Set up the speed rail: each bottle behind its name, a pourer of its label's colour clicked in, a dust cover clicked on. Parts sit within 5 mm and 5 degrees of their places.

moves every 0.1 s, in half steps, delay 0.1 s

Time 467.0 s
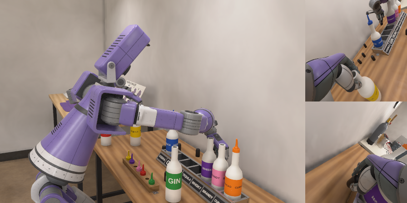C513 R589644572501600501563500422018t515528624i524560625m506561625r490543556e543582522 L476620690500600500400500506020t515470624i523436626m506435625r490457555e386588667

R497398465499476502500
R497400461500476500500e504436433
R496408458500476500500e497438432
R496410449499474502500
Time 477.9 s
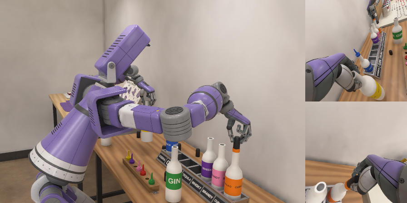C513 R591601518499600500600501492017t514527624i524560625m505560625r490543556e522567460 L495597655500600500405500532020t515470624i523436625m506435625r490457555e403571677

Rt500499500i500501500m500501500 L524498451500504500500
Rt500499500i500502500m500502500 L530496439
Rt500499500i500502500m500502500 L541498424500504500500e574510512
Rt500499500i500503500m500502500 L552498412500504500500e593506510
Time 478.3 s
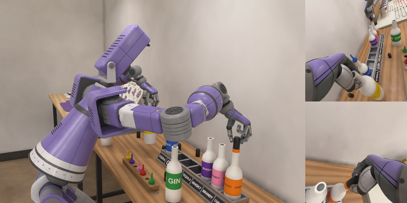C513 R591601518499600500600501492023t514524625i525562625m505562625r490543556e522567460 L502597642500600500406500535020t515470624i523436625m506435625r490457555e415573679

R500492500t500495499i500509500m500508500r500499503 L558498408
R500482500t501490500i499514500m500514500r500498506 L561500410
R498472499t501489500i499515500m501515500r500497507 L565502411
R498468499500498500500t501493500r500499506 L569500413
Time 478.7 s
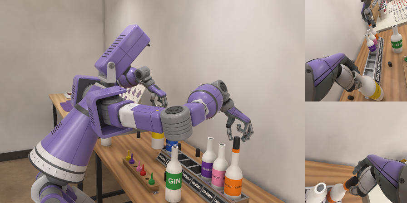C513 R591598518499600500600501492040t515518624i524573625m505573625r490541560e522566460 L513598625499600500407499536020t515470624i523436625m506435625r490457555e433574679

R496474498500494500500m501505500r500500504 L570500416499498497500
R495478497500490500500m500502500r500500503 L571502417499496497500e607494458
R492484494500484500500 L571502421e599490452
R487488494500478500500 L575502423e597490442
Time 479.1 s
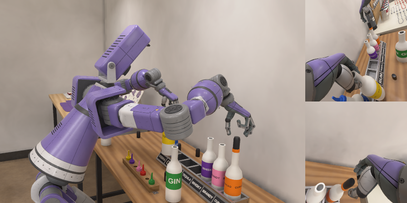C513 R590593518499600500600501498052t515513624i524580625m506580625r490540565e522565460 L528599607500600500406500534020t515470624i523436625m506435625r490457555e457575672

R484488492500472500500 L579502425501498498500
R480488490502468501500t500501500 L580504426
R479486488502466501500 L581506428
R481488489500464500500 L580506430
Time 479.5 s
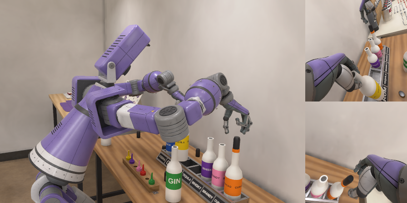C513 R586590516499600500598501518052t515513624i524580625m506580625r490540566e518566456 L544600591500600500406499533020t515470624i523436625m506435625r490457555e477574659

R480486490500464500500 L573504437
R480488490500466500500 L559502451
R482488491500470500500 L546500465
R484490492500476500500 L532500475e519492469
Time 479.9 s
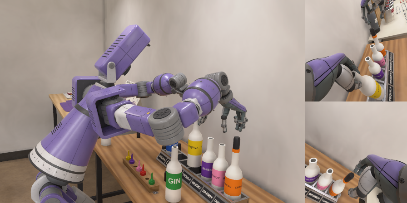C513 R582587514500600500590500543051t515514624i524580625m506580625r490540566e514567453 L559601579500600500406500533020t515470624i523436625m506435625r490457555e489573645

R489492495500482500500 L517498488e510492485
R493494497502486501500 Le501498498
L500498500
R498498499500498500500
